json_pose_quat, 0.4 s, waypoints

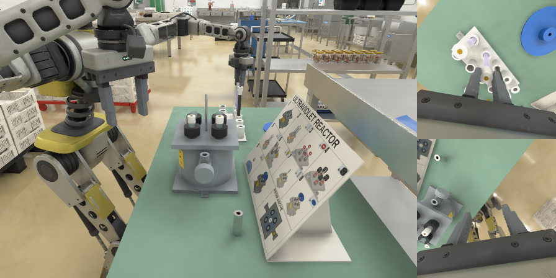R 356 -310 331, 0 0 -100, -43 -90 0, 58. L 426 471 191, 0 0 -100, 80 -61 0, 22. Base. Camera 641 -725 523, -26 85 -45, 96 29 1
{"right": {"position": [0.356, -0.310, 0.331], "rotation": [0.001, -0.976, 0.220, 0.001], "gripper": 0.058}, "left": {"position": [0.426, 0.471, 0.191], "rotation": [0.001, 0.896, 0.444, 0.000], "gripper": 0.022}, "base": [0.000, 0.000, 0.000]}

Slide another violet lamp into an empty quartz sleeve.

{"right": {"position": [0.356, -0.309, 0.331]}, "left": {"position": [0.426, 0.471, 0.206], "gripper": 0.001}}
